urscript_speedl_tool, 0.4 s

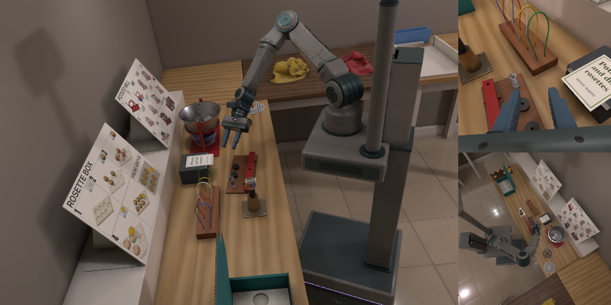R -112 860 1261, -37 57 -73, -89 -1 45, 35. Base. Camera 995, -7 58 81, 99 13 0

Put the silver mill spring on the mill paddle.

speedl(in_tool([-0.026, -0.079, 0.180, 0.34, -0.09, -0.26]), a=5)
rq_move(174)
set_base([0.000, 0.000, 0.000])
